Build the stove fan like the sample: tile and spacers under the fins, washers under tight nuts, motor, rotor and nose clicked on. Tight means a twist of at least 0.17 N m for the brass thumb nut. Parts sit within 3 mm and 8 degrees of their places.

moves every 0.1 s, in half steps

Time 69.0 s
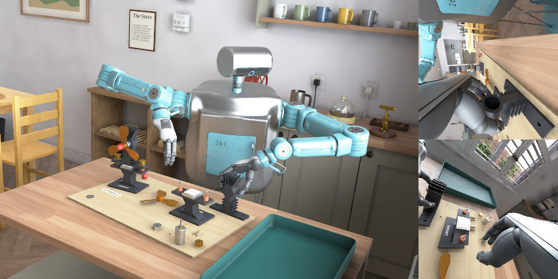C517 R473629610499600500532500405027t515526624i521568625m504567625e410576680 L530653611458570443580500441060t515491624i521416625m504415625e638609636

hold
Lt500496500i500502500m500503500
Lt500494500i500505500m500505500
Lm500505500
Lt500495500i500505500m500505500
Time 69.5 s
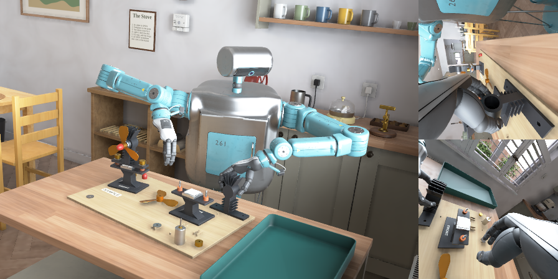C517 R473629610499600500532500405027t515526624i521568625m504567625e410576680 L530653611458570443580500441052t515486624i521420626m504420625e638609636

Lt500496500i500505500m500505500
Lt500496500i500505500m500505500
Lt500496500i500505500m500505500
Lt500502500i500505500m500505500
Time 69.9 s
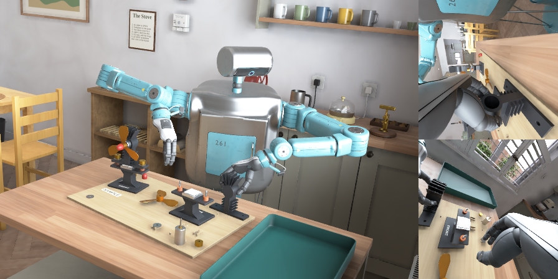C517 R473629610499600500532500405027t515526624i521568625m504567625e410576680 L530653611458570443580500441042t515483624i521426626m504425625e638609636

Lt500502500i500502500m500499500
Lt501489498i500506499m500502499
Lt502476495i500511497m500505498
Lt502469492i499517495m500509497
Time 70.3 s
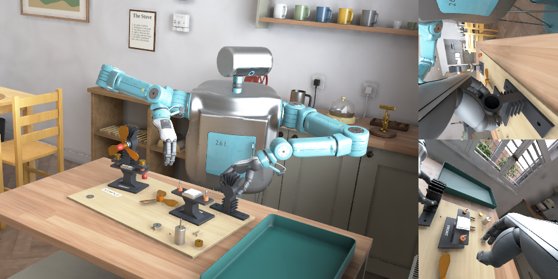C517 R473629610499600500532500405027t515526624i521568625m504567625e410576680 L530653611458570443580500441039t516481624i521428625m504426625e638609636

L500498500m500509497
L500494500t501479495i499514496m500508498
L500488500t500481496i500513497
L500482500
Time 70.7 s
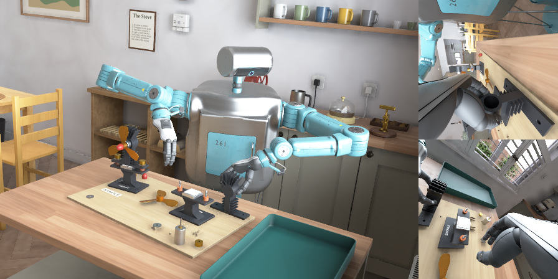C517 R473629610499600500532500405027t515526624i521568625m504567625e410576680 L530652611458571443580500441038t516481624i521428625m504427625e638608636

L500480500
L500476500t500478495i499514497
L501476502t500475494i499516496m500509498e500482500
L501478502t501473493i499518496m501510498e500482500
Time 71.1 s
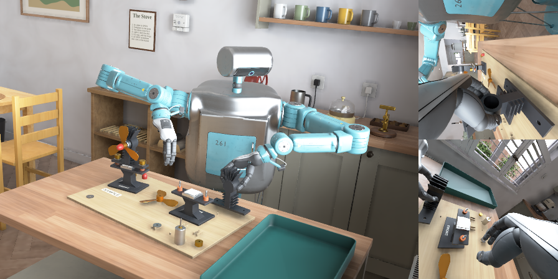C517 R473629610499600500532500405027t515526624i521568625m504567625e410576680 L530648611458571443580500441038t516480624i521428625m504427625e638606636

L500482500t501472492i499519495
L500486500
L500490500m500510497
L500494500
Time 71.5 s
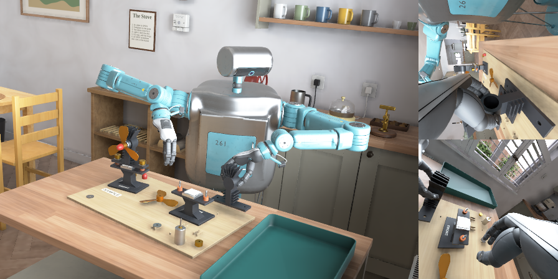C517 R473629610499600500532500405027t515526624i521568625m504567625e410576680 L530645611458570443580500441038t516480624i521428625m504427625e639604636

hold
hold
hold
R477504501500498500500 L485480500500502500500
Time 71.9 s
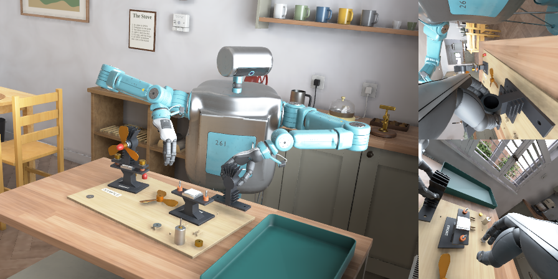C517 R473629610499600500532500405027t515526624i521568625m504567625e410576680 L530645611458570443580500441038t516480624i521428625m504427625e639604636

R453510501503496503500e482514526 L469460497499504498500
R428516503507494508500 L455442494497508497500
R413518502510492515500 L450434494498508494500
R404522501515490518500e483534517 L450430492503504497500
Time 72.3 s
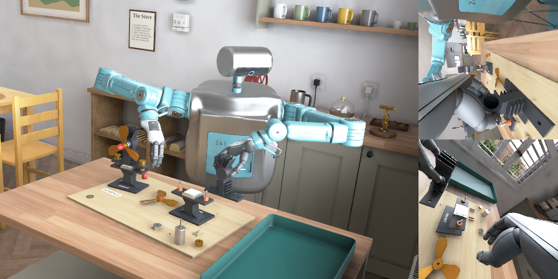C517 R460632610494600504536506407027t515526624i521568625m504567625e406580685 L522634610457571444578498437038t516480624i521428625m504427625e631598631

R399526501520488518500 L449430490509500501500
R401530500524486512500 L448432482513494506500e450470481
R406532501524484501500 L446438476512490508500e448470484
R417534502521482488500 L439452470503492507500e442474484
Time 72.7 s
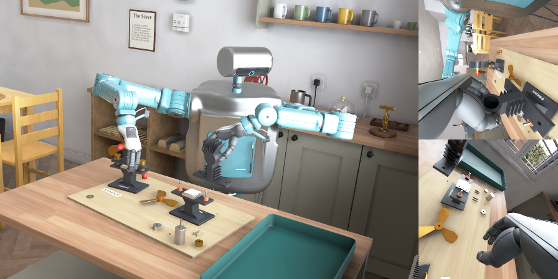C517 R439638611485597519544523413027t515526624i521568625m504567625e404585687 L511621607457574448580504440038t515480624i521428625m504427625e619592627

R427536505516484476500 L434470468492496507500e440484485
R436536506512486470500 L442496471487500505500
R440538511505486470500 L454518477486502503500
R436542519493488477500 L473532485490502502500
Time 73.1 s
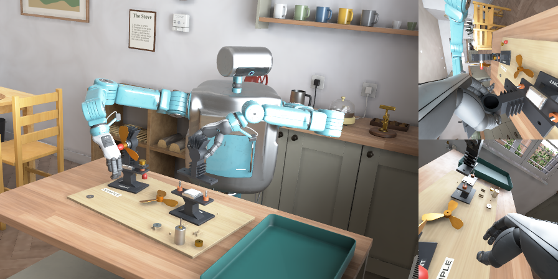C517 R425645612502596527558521421027t515526624i521568625m504567625e402592688 L499619600455569443580503440038t515480624i521428625m504427625e608591624

R434548528480492487500 L487532494
R436546534471496498500 L497520499496500501500
R443542535471498507500
R449538533474498510500
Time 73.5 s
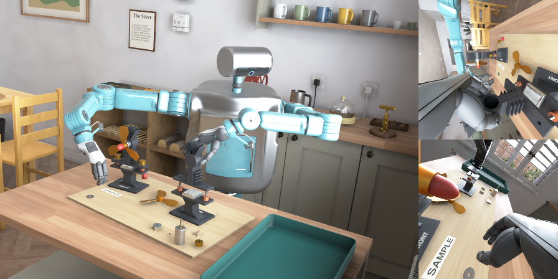C517 R412655618506599510561505421027t515526624i521568625m504567625e399600700 L497623599454567441580502440038t515480624i521428625m504427625e607593623

R454534531480498510500
R464526523488498507500
R474520517495498504500
R486512508
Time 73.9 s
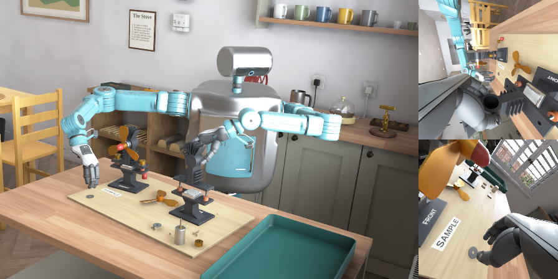C517 R404661622500600500562500422027t515526624i521568625m504567625e398603709 L497624599454567442580502440038t515480624i521428625m504427625e607593623

R494504502
hold
L501498502
hold
Lt500472492m501511496
hold
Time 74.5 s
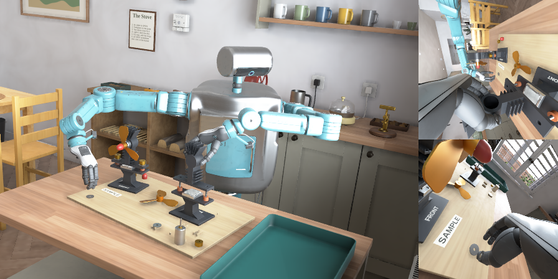C517 R403661623500600501562500422027t515526624i521568625m504567625e398603708 L497624599454567442580502440038t515480624i521428625m504427625e607593623

hold
hold
L500504500
L500508500
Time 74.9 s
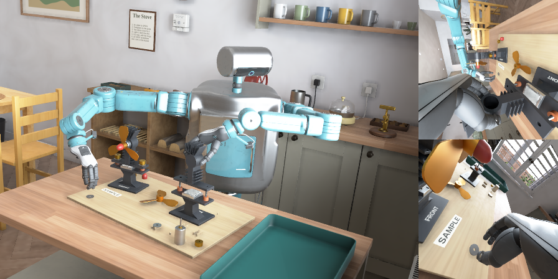C517 R403661623500600501563500422027t515526624i521568625m504567625e398603708 L497624599454567441580502440038t515480624i521428625m505427625e607594623

L499510503
L499510503
L501514502
L500520500
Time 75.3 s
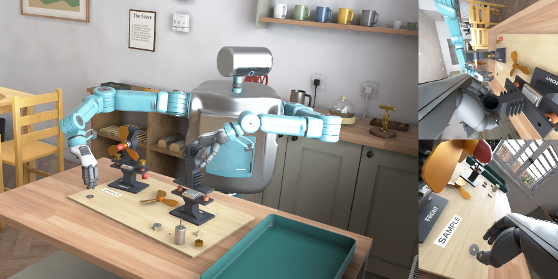C517 R403661623500600501563500422027t515526624i521568625m504567625e398603708 L497627600454567442580502440038t515480624i521428625m505427625e607595623

L500522500
L500520500e500500500
L501512502e500496500
Le500498500
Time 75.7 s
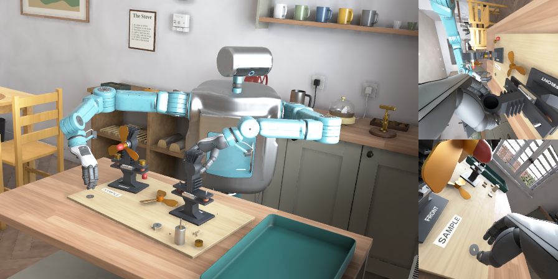C517 R403661623500600501563500422027t515526624i521568625m504567625e398603708 L497631599454567442580502440038t515480624i521428625m505427625e608596623

L500500500499498498500
hold
hold
hold
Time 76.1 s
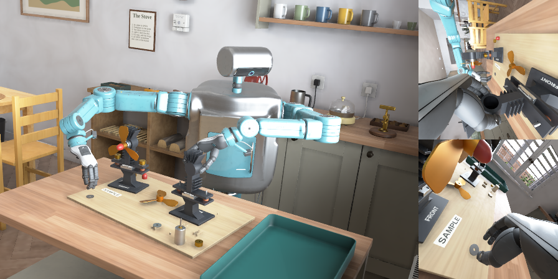C517 R403661623500600501562500422027t515526624i521568625m504567625e398603708 L497631599455567441580501441038t515480624i521428625m505427625e607596623

hold
hold
hold
hold
